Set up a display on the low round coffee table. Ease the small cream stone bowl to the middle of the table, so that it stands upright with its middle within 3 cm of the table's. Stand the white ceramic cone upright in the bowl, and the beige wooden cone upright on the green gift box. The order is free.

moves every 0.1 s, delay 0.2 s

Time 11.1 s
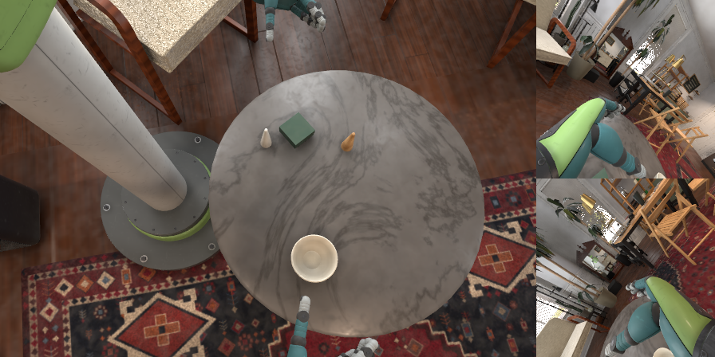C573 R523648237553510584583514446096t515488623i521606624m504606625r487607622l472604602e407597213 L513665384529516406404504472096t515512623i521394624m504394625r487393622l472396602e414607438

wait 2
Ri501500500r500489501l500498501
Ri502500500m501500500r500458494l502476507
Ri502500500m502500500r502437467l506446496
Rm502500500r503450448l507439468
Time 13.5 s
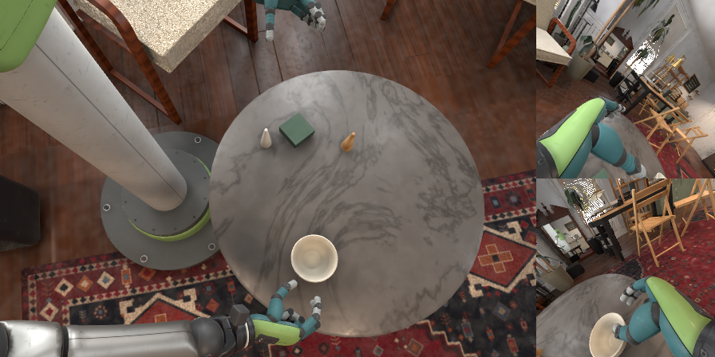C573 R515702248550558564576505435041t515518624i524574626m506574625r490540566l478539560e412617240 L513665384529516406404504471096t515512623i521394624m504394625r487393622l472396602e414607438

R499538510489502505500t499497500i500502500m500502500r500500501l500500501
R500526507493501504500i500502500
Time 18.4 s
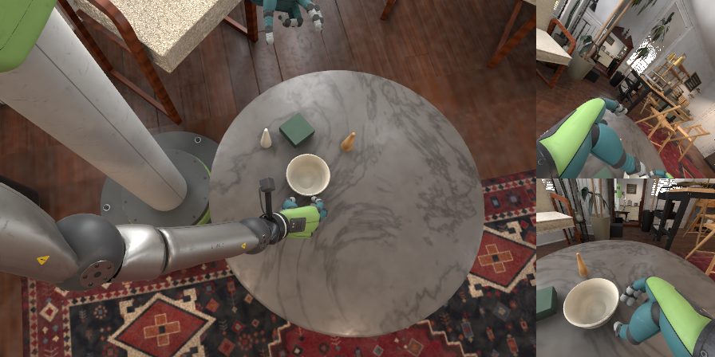C573 R519720299508584554599500485038t515520624i524573625m506573625r490540566l479539560e437618257 L512668382528521406404504473084t515504624i523407626m506403625r490460566l478461560e414608437

R481469465506512498500 L485534477516503504500t500488500i500511500m500512500
R479469466506514497500 L486534477516503505500t500487500i500511500m500512500
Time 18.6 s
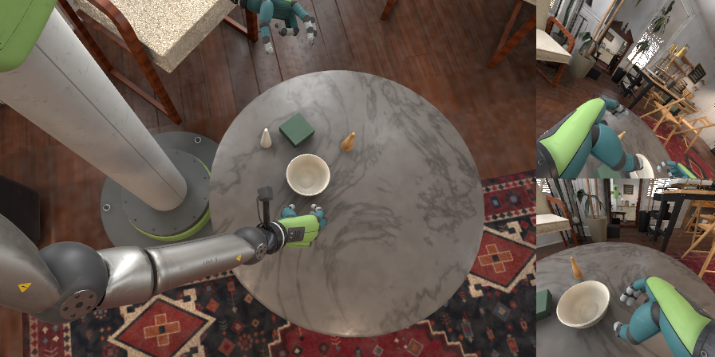C573 R517714291512582555598499480038t515520624i524573625m506573625r490540566l479539560e428617246 L509676378525531408403504475072t515497624i523412626m506409625r490460566l478461560e413609435

R478469466507514497500 L485534477516503505500t500489500i500505500m500511500
R476469466507514497500 L485535477516503505500t500496500i500505500m500505500
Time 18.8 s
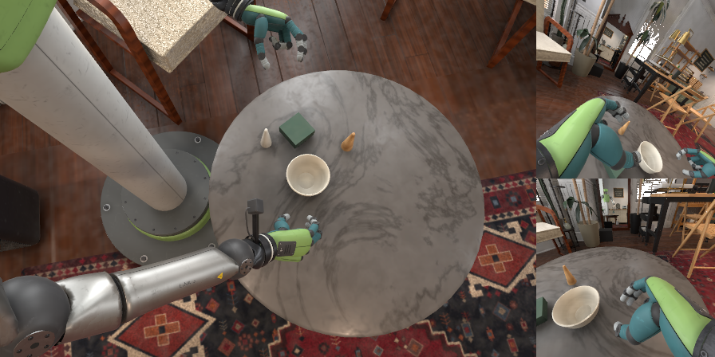C573 R513707284519580557596499471038t515520624i524573625m506573625r490540566l479539560e416617240 L505684373522543412403504477056t515489624i523420626m506417625r490460566l478461560e412611432

R476470467506514497500 L486535477516503505500t500498500i500503500m500504500
R474470467506515497500 L487534477515503504500t500501500i500501500m500501500
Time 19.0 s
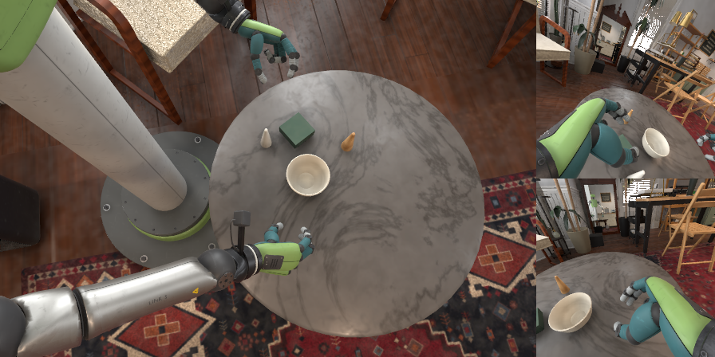C573 R508700277526577559592498461038t515520624i524573625m506573625r490540566l479539560e405615236 L502692368519554418402503480043t515482624i523424626m506424625r490460566l478461560e412613428

R475470468507515497500 L489533479514503504500t501489498i500506499m500506498r500500498l501500498
R476471469507514497500 L492528483512502504500t500498500i500501500m501501500r501500500l501500500
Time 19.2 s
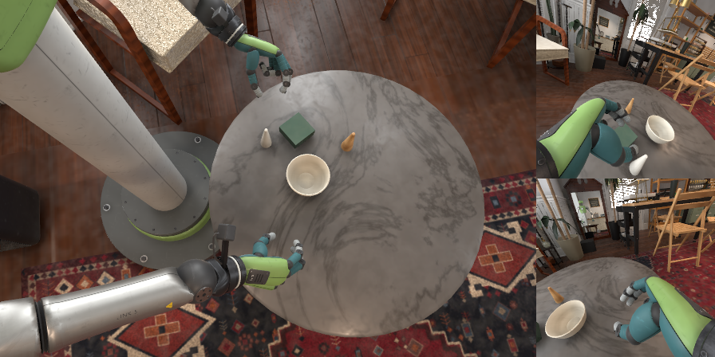C573 R503693270534573559587498452038t515520624i524573625m506573625r490540566l479539560e393614236 L499700363515563424402502482042t515482624i523426626m506426625r490460566l478461560e412616423

R477472470506513497500e459488505 L496519489509501502500t500492499i500505499m500504499r500500499l500500499
R480477475504511497500e467490505 L499510495505501501500t499503501i500498500m500498501r500500501l500500501
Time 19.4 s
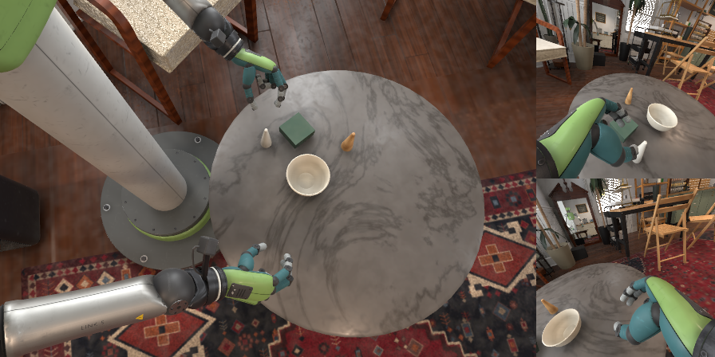C573 R498686263542570558582499442038t515520624i524573625m506573625r490540566l479539560e383611236 L496707359511571431401501485034t516478624i523428625m506429624r490460565l479461559e412618418

R486485482503508498500 L500504499
R493492490502505499500
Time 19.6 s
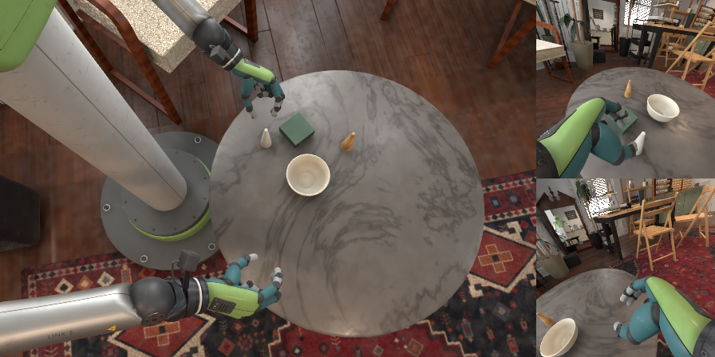C573 R493680257549566557576500435038t515520624i524573625m506573625r490540566l479539560e375608237 L495711357510575435401501485031t515476624i523430625m506429625r490460565l479461559e413619416

Lt500502500
R499500499
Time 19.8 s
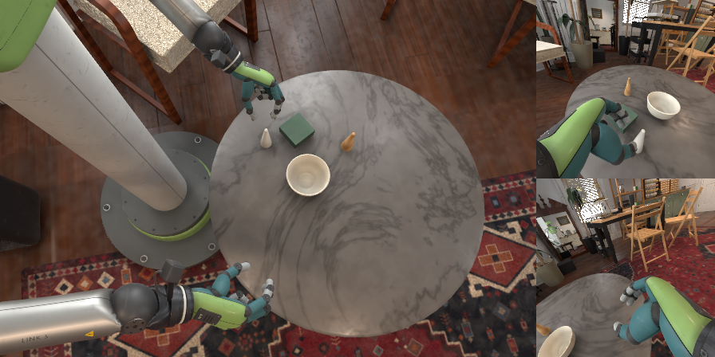C573 R491677254552565555573500431038t515520624i524573625m506573625r490540566l479539560e372608238 L495711358510575435401500486036t515479624i523428625m506428625r490460566l479461560e413619416

hold
Lt500499500
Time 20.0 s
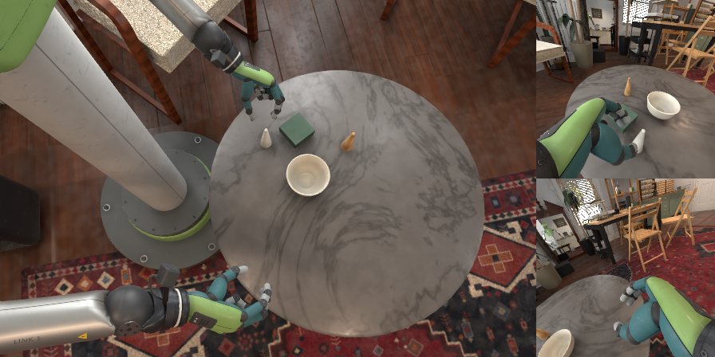C573 R490676254553565555572500431038t515520624i524573625m506573625r490540566l479539560e372608238 L495711358510575435401500486038t515480624i523427625m506427625r490460566l479461560e413619416

L501504496t500495500i500504500m500504500
L502511491
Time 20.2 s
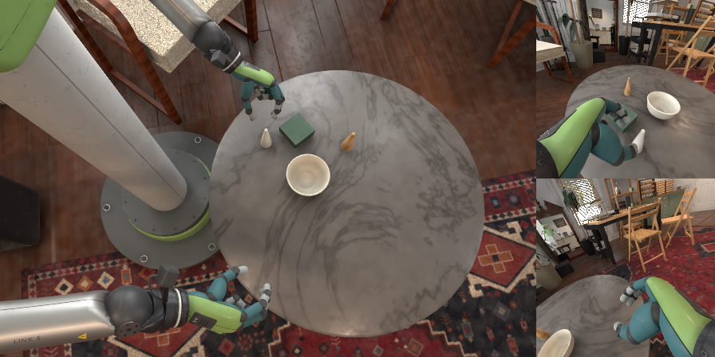C573 R490677254553565555572500431038t515520624i524573625m506573625r490540566l479539560e372608238 L495711358510575435401500486038t515480624i523427625m506427625r490460566l479461560e413619416

L503516486t500499500i500499500m500501500
L503519485t500495499i500501500m500502499r500500499l500500499
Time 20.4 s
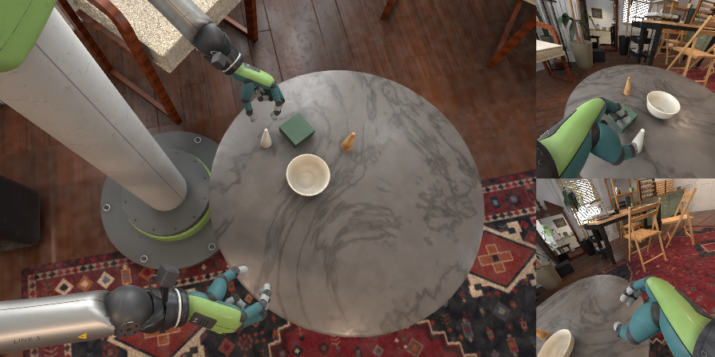C573 R490677254553565555572500431038t515520624i524573625m506573625r490540566l479539560e372608238 L496713356510575435401500486031t515476624i523430625m506430625r490460566l479461560e414620413

L502516486t500499500m500501500r499500500l501500500
L501511489t500497500m500502500r500500499l500500499
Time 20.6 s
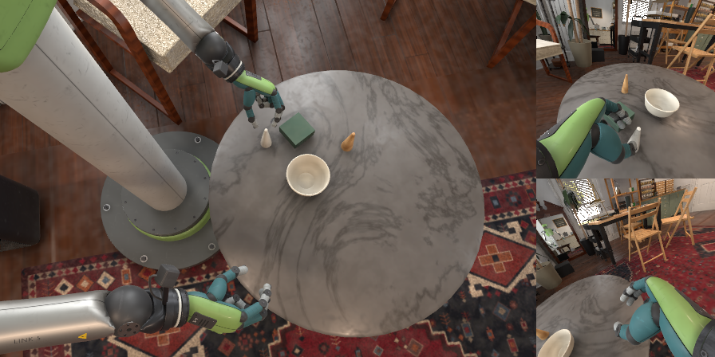C573 R490677254553565555572500431038t515520624i524573625m506573625r490540566l479539560e372608238 L497718352510575435401500486031t515475624i523429625m506430625r490460566l479461560e416622408

L500506494t501494499i500503500m500503500r500500497l500500498
Lt500501500i500501500m501500500r501500500l500500501
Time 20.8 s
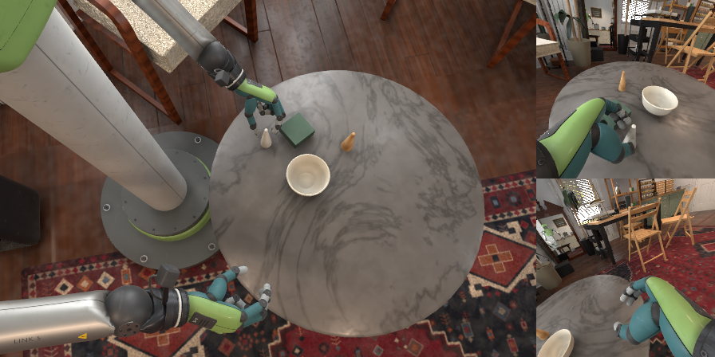C573 R490677254553565555572500431038t515520624i524573625m506573625r490540566l479539560e372608238 L497720350510575435401500486028t515474624i523431625m506431625r490460566l479461559e418623404

Lm500499500r500500501l500500501
L501500500t500500501i500502500m500502500
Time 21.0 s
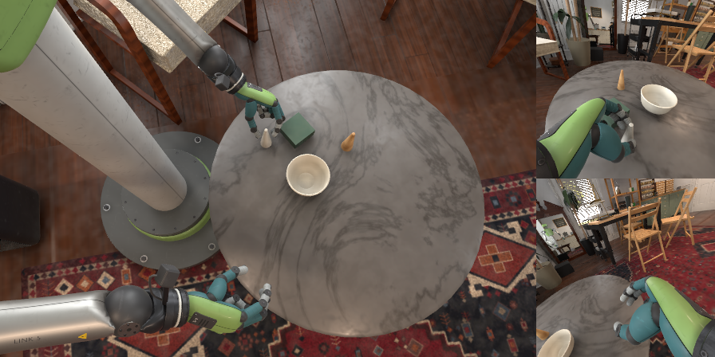C573 R490677254553565555572500431038t515520624i524573625m506573625r490540566l479539560e372608238 L497721349510575435401500486023t515471624i523432625m506433625r490460564l478461558e418623403

Lt500494500i500508500m500506500
L500500500t500498500i500503500m500502500
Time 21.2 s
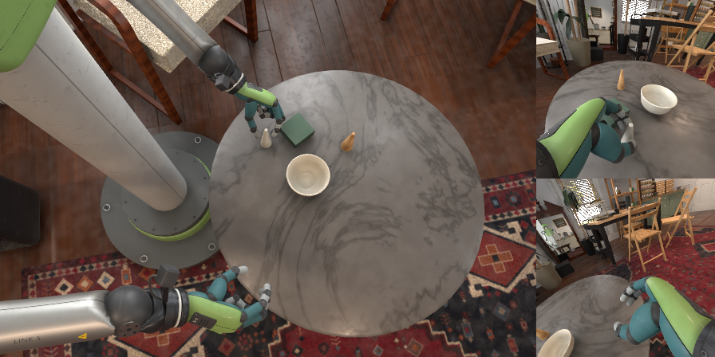C573 R490677254553565555572500431038t515520624i524573625m506573625r490540566l479539560e372608238 L497721349510575435401500486026t515473624i523432625m506432625r490460566l478461560e418623403

Lt500495499i500502500m500502500r500500499l501500499
Lt500499500i500502500m500502500r500500501l501500500
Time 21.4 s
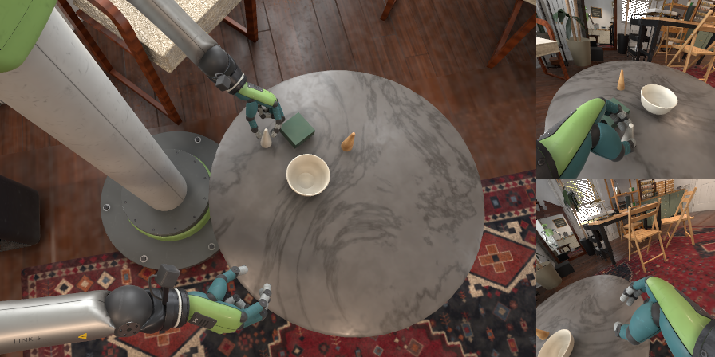C573 R490677254553565555572500431038t515520624i524573625m506573625r490540566l479539560e372608238 L497721349510575435401500486018t515469624i523437625m506436625r490460566l478461560e418623403

Lt500497500i500504500m500504500
Lt500498500i500505500m500505500r500500501
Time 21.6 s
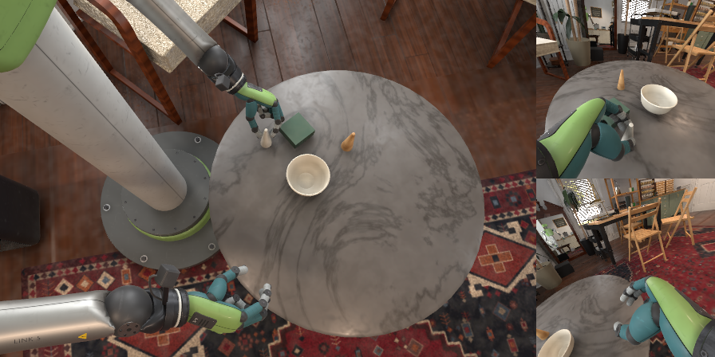C573 R490677254553565555572500431038t515520624i524573625m506573625r490540566l479539560e372608238 L497721349510575435401500486016t515468624i524437625m506437625r490460565l479461559e418623403

Lt500497500
Lt500497499i500501499m500500499r500500499l500500499
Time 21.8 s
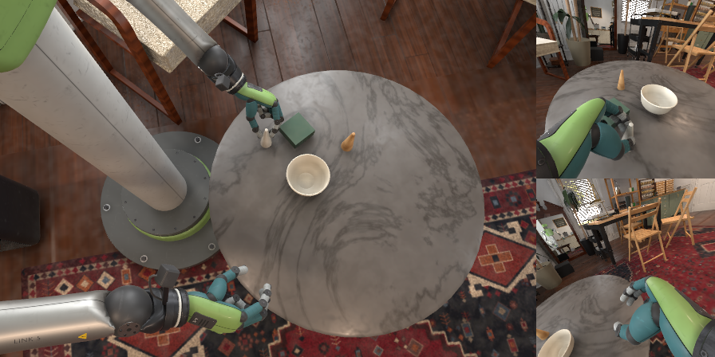C573 R490677254553565555572500431038t515520624i524573625m506573625r490540566l479539560e372608238 L497721349510575435401500486013t515468624i524440625m506439625r490460566l479461560e418623403

Lt501493498i499502499m500501499r500500497l500500497
L500499500
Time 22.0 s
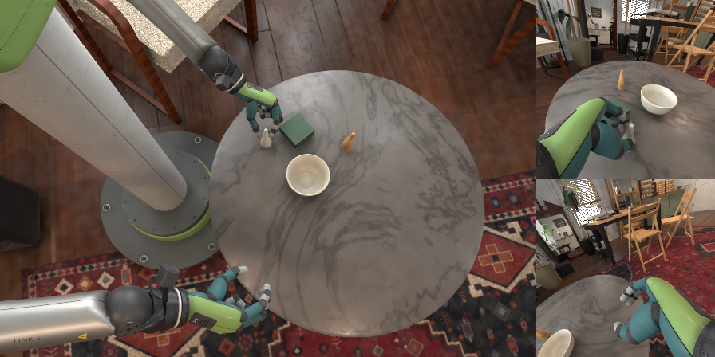C573 R490677254553565555572500431038t515520624i524573625m506573625r490540566l479539560e372608238 L497721349510575435401500486013t515468624i524440625m506440625r490460566l479461560e418623403

L500494500t500493498i499504499m500504499r500500497l501500497
L500488500t500494499r500500497l501499497
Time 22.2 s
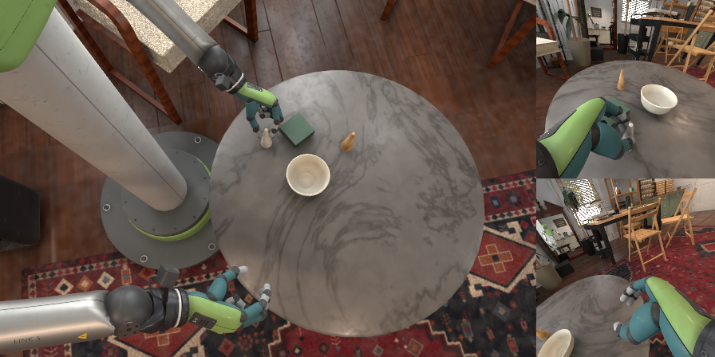C573 R490677254553565555572500431038t515520624i524573625m506573625r490540566l479539560e372608238 L497721349510575435401500486012t515466624i523440625m506439625r490460564l479461557e418623403

L500479500i500504499r500500497
L501470500r500500497l500500498
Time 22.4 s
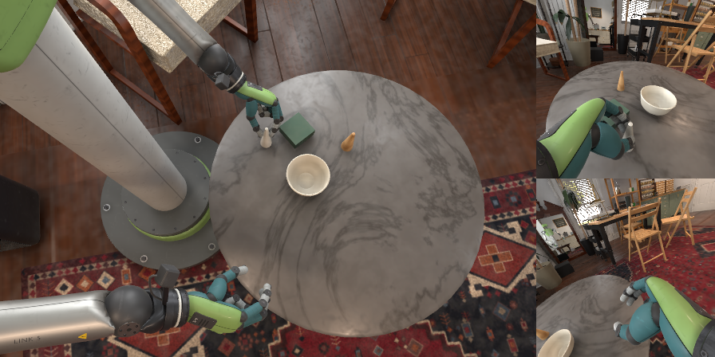C573 R490677254553565555572500431038t515520624i524573625m506573625r490540566l479539560e372608238 L497718349510575435401500486011t515466624i523440625m506440625r490460562l479461556e417623405

L503464497t501493498i500504499r500500497l500500498
L505465494
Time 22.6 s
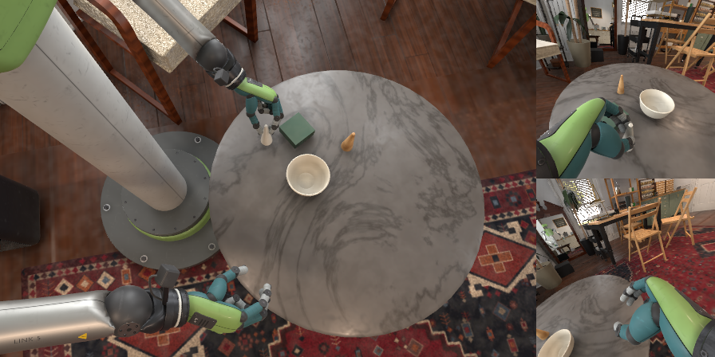C573 R490677254553565555572500431038t515520624i524573625m506573625r490540566l479539560e372608238 L497712349510576435401500486011t515466624i524441625m507440625r490460560l479460554e414621410

L508478491
L509490490t500493498m500504499r500499499l500499499
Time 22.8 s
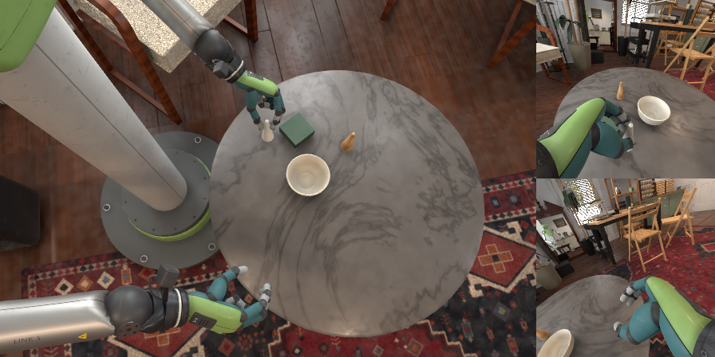C573 R490677254553565555572500431038t515520624i524573625m506573625r490540566l479539560e372608238 L498704348510576435401500486011t515466624i524441625m507440625r490460559l479460553e413619415

L506497493
hold
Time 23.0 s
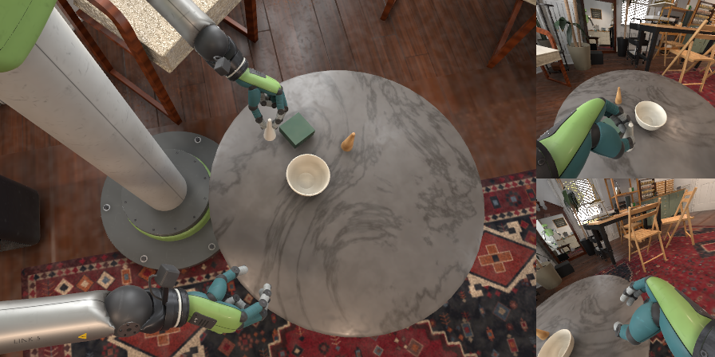C573 R490677254553565555572500431038t515520624i524573625m506573625r490540566l479539560e372608238 L500702346510576435401500486011t515466624i524441625m507440625r490460558l479460553e414619415

Lr499499499l500499499
hold
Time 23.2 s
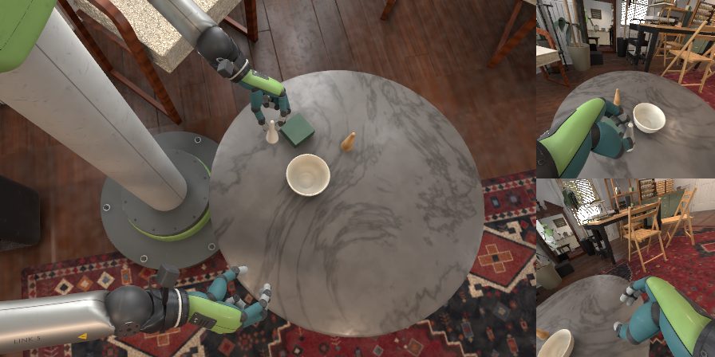C573 R490677254553565555572500431038t515520624i524573625m506573625r490540566l479539560e372608238 L500701345510575435401500486011t515466624i524441625m507440625r490459558l478459552e414620415

L502500498
L508500492t501493498m499504498r500498499
L516499484501501500500
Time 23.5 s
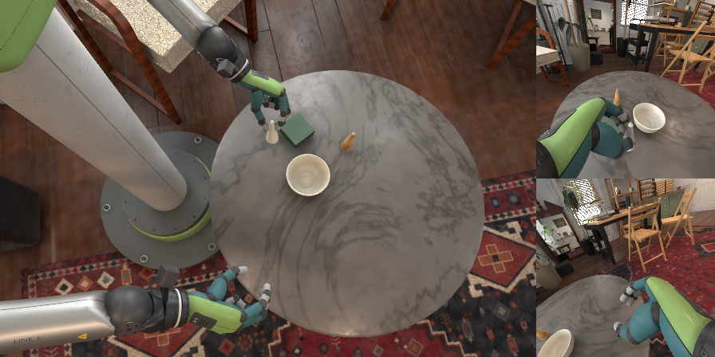C573 R490677254553565555572500431038t515520624i524573625m506573625r490540566l479539560e372608238 L501701345510575435401500486011t515466624i524441625m507440625r490459557l478458551e415620415

L526498473502503500500e533507492
L533498466503504500500
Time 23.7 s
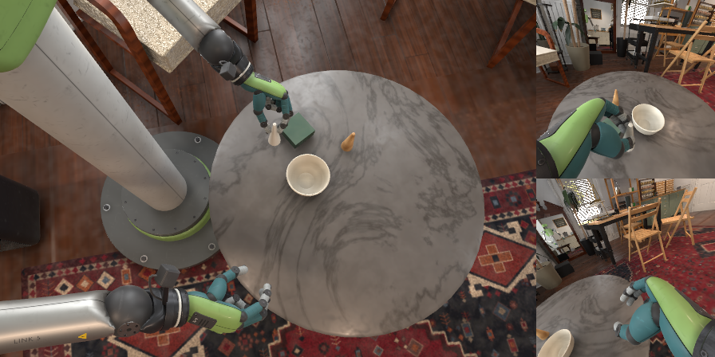C573 R490677254553565555572500431038t515520624i524573625m506573625r490540566l479539560e372608238 L504701341509576435401500486011t515466624i524441625m506440625r490457556l478458551e418621413

L535499466503503501500
L531503468503503501500
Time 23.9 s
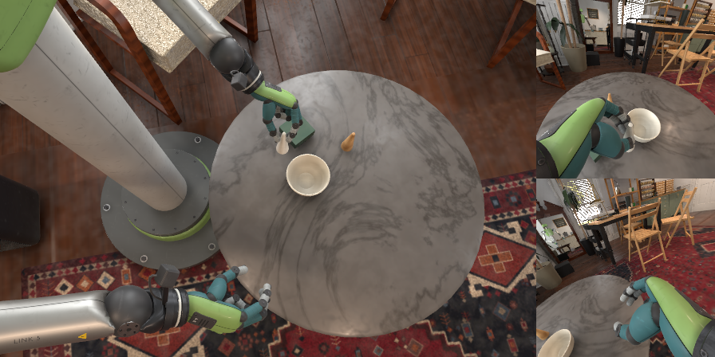C573 R490677254553565555572500431038t515520624i524573625m506573625r490540566l479539560e372608238 L511701334507577437401501489011t516466624i524441625m506441625r490457556l478458551e427623410

L525512475503503500500
L518521482502503500500
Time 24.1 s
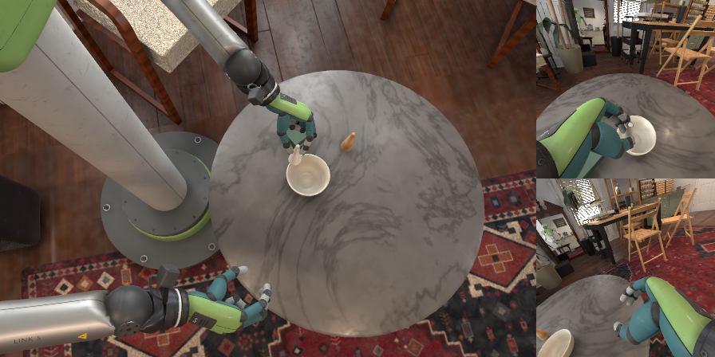C573 R490677254553565555572500431038t515520624i524573625m506573625r490540566l479539560e372608238 L518702327505578438400500491011t516466624i524441625m506441625r490457556l478458551e436624405

L509527490501502500500
L503528497501501500500
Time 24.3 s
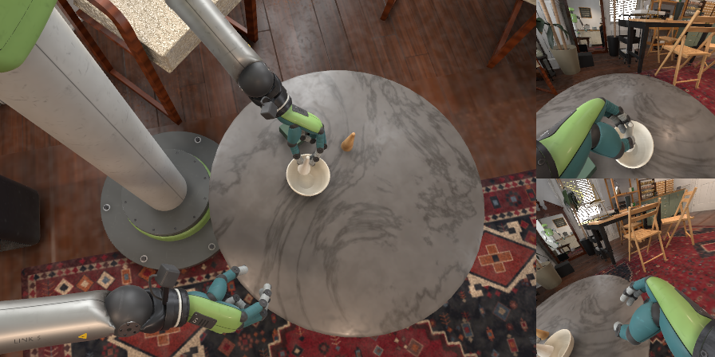C573 R490677254553565555572500431038t515520624i524573625m506573625r490540566l479539560e372608238 L522706322504579439400500494011t516466624i524441625m506441625r490457556l478458551e442625399

R500500500 L500525500
L500519500
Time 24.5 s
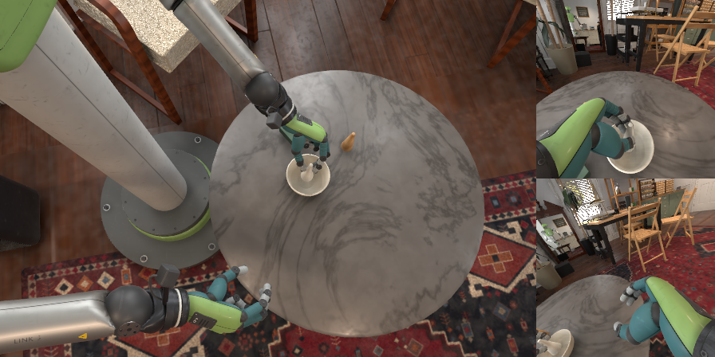C573 R490677254553565555572500431038t515520624i524573625m506573625r490540566l479539560e372608238 L523713322503580440400500495011t516466624i524441625m506441625r490457556l478458551e444625393

L499514500
L500509500t500495498i499503499m500502499
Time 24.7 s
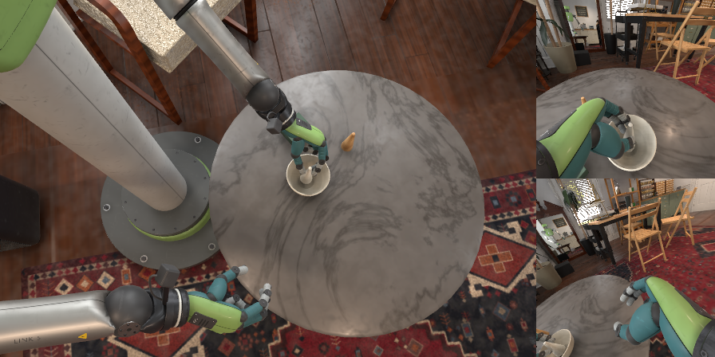C573 R490677254553565555572500431038t515520624i524573625m506573625r490540566l479539560e372608238 L523717322503580440400500495011t516466624i524441625m506441625r490457556l478458551e445625388

L500504500t500498500i500501500m500501500
Lt500501500i500499500m500499500
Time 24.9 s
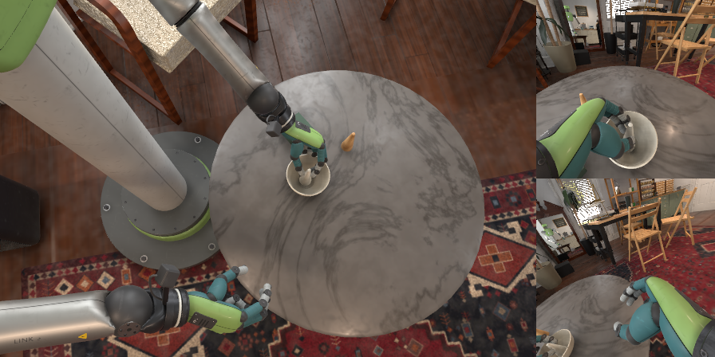C573 R490677254553565555572500431038t515520624i524573625m506573625r490540566l479539560e372608238 L523719322503580440400500495011t516467624i524441625m506441625r490457556l478458551e446625385

Lt500501500i500498500m500498500
Lt500502500i500498500m500497500
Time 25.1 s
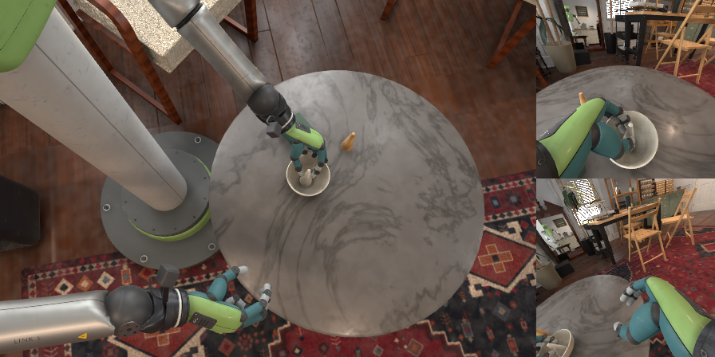C573 R490677254553565555572500431038t515520624i524573625m506573625r490540566l479539560e372608238 L523719322503580440400500495013t516468624i524440625m506440625r490457556l478458551e446625385

Lt500502500i500497500m500497500
Lt500506500i500494500m500494500r500501502l500501501
Li500494500m500494500
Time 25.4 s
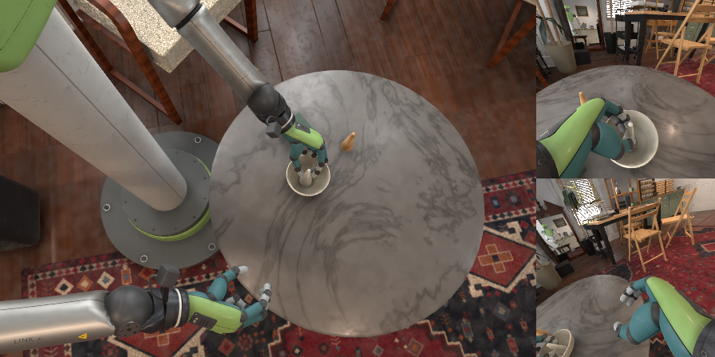C573 R490677254553565555572500431038t515520624i524573625m506573625r490540566l479539560e372608238 L523719322503580440400500495016t516469624i524438625m506438625r490457556l478458551e446625385

Li500495500r500502506l501502505
Lr500501504l500500504
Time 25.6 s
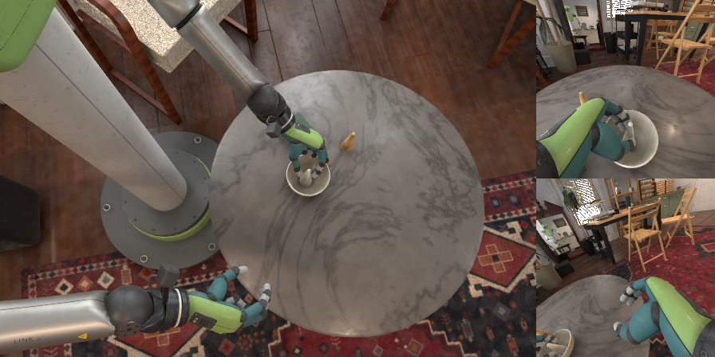C573 R490677254553565555572500431038t515520624i524573625m506573625r490540566l479539560e372608238 L523719322503580440400500495024t516473624i524434625m506434625r490458558l478459552e446625385

Lt499501500l500501503
Lr500500502l500500502
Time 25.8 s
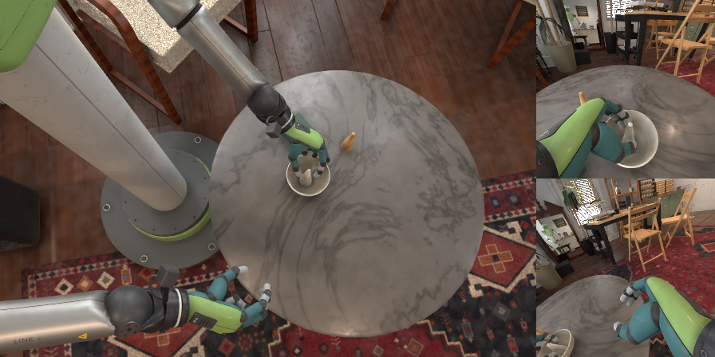C573 R490677254553565555572500431038t515520624i524573625m506573625r490540566l479539560e372608238 L523719321503580440400500495027t516474624i524432625m506432625r490459561l478460555e446625385

Lr500500502
Lr500500502l501500502
Lr500500502
Lr500500502l500500502
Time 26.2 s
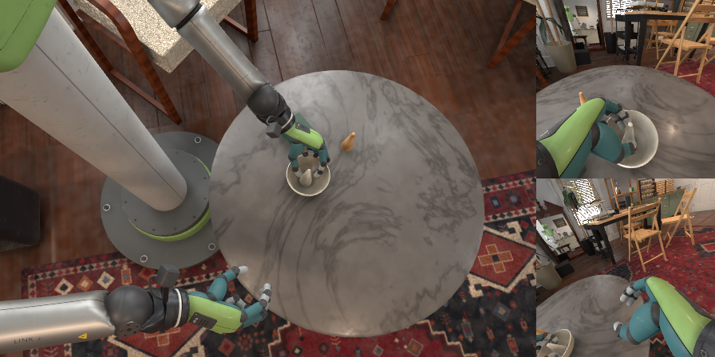C573 R490677254553565555572500431038t515520624i524573625m506573625r490540566l479539560e372608238 L523719322503580440400500495028t515475624i524431625m506432625r490459564l479460558e446625385

Ll500500501
L500498501t500504500i500497500m500496500r500501501
L500492506t500505500i500495500m500495500
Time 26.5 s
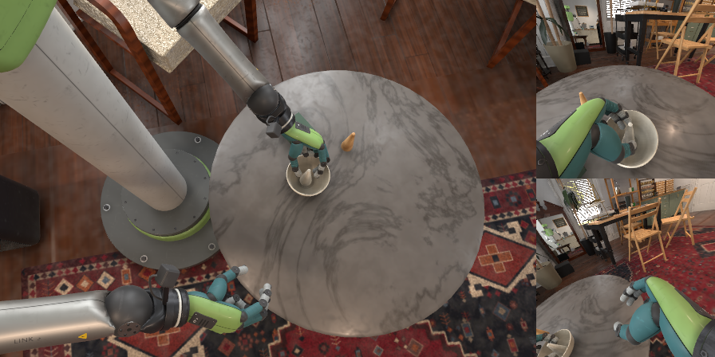C573 R490677254553565555572500431038t515520624i524573625m506573625r490540566l479539560e372608238 L523719322503580440400500495028t515475624i524431625m506432625r490459565l478460559e446625385

L502486512500499500500
L508481522501496500500
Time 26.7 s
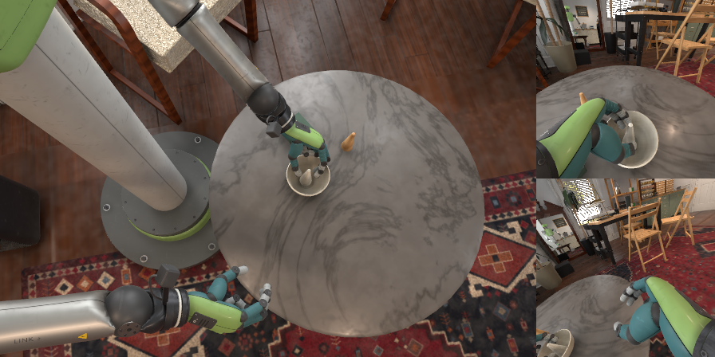C573 R490677254553565555572500431038t515520624i524573625m506573625r490540566l479539560e372608238 L523718323503580440400500495034t515478624i524429625m506429625r490460566l478460559e445625388

L515479530501493500500
L522483535501491501500
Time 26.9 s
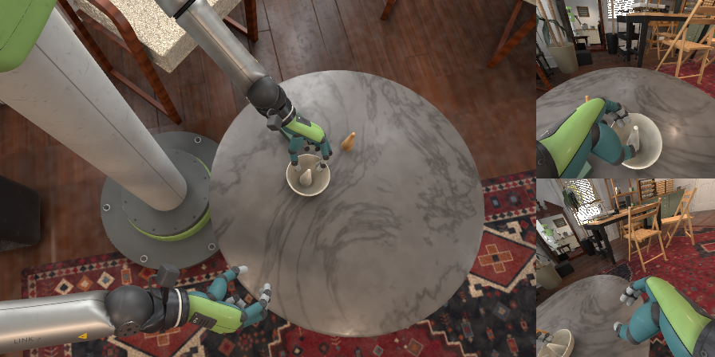C573 R490677254553565555572500431038t515520624i524573625m506573625r490540566l479539560e372608238 L525714327505580441400500492038t515479624i524427625m506427625r490460566l478460559e444625394

L529489535501491501500
L532494535502490500500e514496511
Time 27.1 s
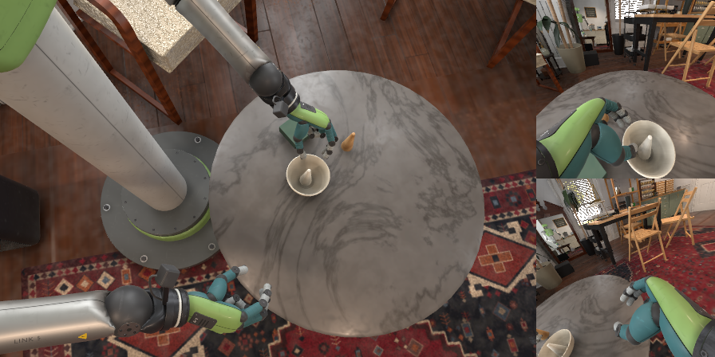C573 R490677254553565555572500431038t515520624i524573625m506573625r490540566l479539560e372608238 L529710335509581442401500485038t515479624i524427625m506427625r490460566l478460559e443624400

L532498535502490500500e515497505
L530501530502492500500
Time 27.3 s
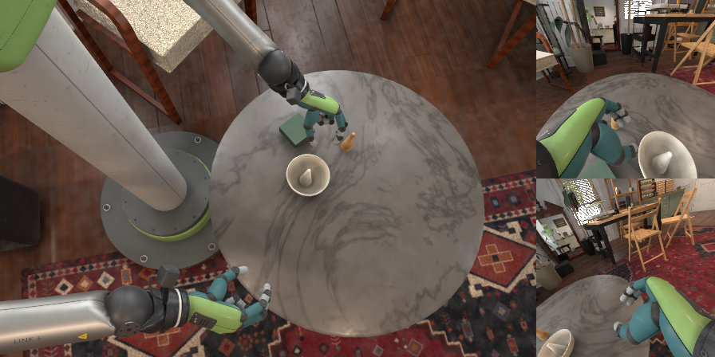C573 R490677254553565555572500431038t515520624i524573625m506573625r490540566l479539560e372608238 L537708343513582444403500478038t515479624i524426625m506427625r490460566l478460559e447623403

L527504525502493500500
L519508515501494500500
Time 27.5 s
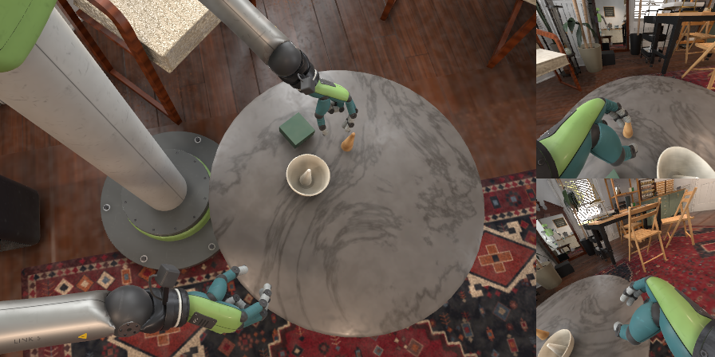C573 R490677254553565555572500431038t515520624i524573625m506573625r490540566l479539560e372608238 L543708349516582445404500472038t515479624i524426625m506427625r490460566l478460559e450623403

L510509505500496500500
L503506500
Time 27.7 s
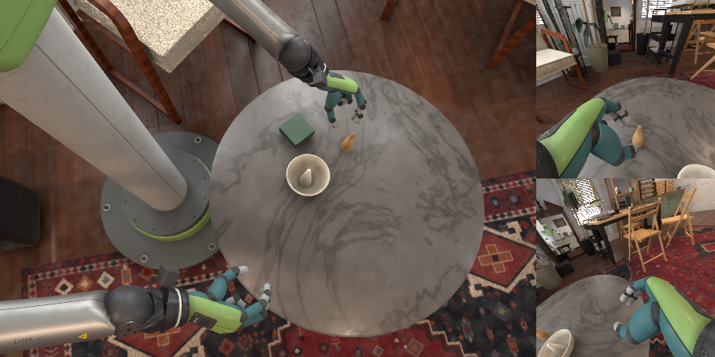C573 R490677254553565555572500431038t515520624i524573625m506573625r490540566l479539560e372608238 L548710353518583447406500467038t515479624i524426625m506427625r490460566l478460559e453622400

hold
hold
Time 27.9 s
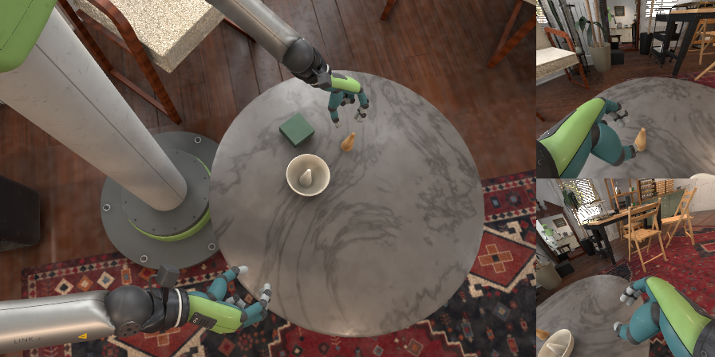C573 R490677254553565555572500431038t515520624i524573625m506573625r490540566l479539560e372608238 L549711353519583447406500466038t515479624i524426625m506427625r490460566l478460559e454622398

L500501499t500499500i500501500
L502506495t500496500i500505500m500504500
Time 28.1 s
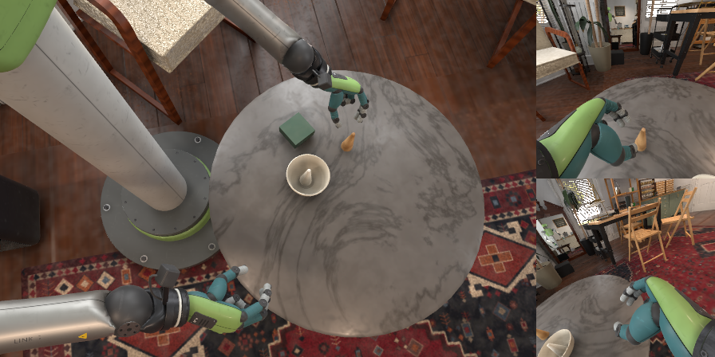C573 R490677254553565555572500431038t515520624i524573625m506573625r490540566l479539560e372608238 L549712353519583447406500466038t515479624i524426625m506427625r490460566l478460559e454623398

L505511491501500500500
L507515488i500501500m500501500
